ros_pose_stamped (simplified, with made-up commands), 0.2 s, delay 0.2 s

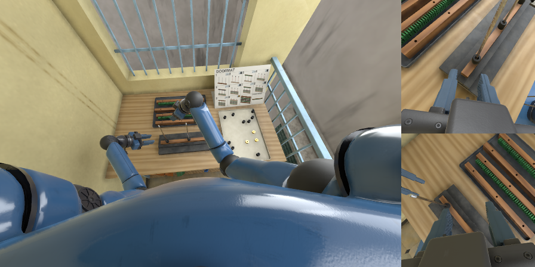R 528 89 298, 30 48 -82, 85 -53 0, 55. L 454 268 162, 34 -62 -71, -88 -47 -1, 35. Base. Camera 88 -11 918, 44 -4 -90, -10 -100 0
right_pose: {position: {x: 0.5283, y: 0.0889, z: 0.2981}, orientation: {x: -0.833, y: -0.465, z: -0.262, w: 0.144}}
right_gripper: {position: 0.0552}
left_pose: {position: {x: 0.4539, y: 0.2683, z: 0.1616}, orientation: {x: 0.790, y: -0.478, z: 0.330, w: 0.195}}
left_gripper: {position: 0.0346}
base: {forward: 0.0000, left: 0.0000, turn_left: 0.000}

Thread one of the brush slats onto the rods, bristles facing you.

right_pose: {position: {x: 0.5310, y: 0.0918, z: 0.2964}, orientation: {x: -0.834, y: -0.466, z: -0.260, w: 0.143}}
left_pose: {position: {x: 0.4561, y: 0.2706, z: 0.1597}, orientation: {x: 0.790, y: -0.478, z: 0.330, w: 0.197}}
base: {forward: 0.0580, left: 0.0617, turn_left: 0.003}
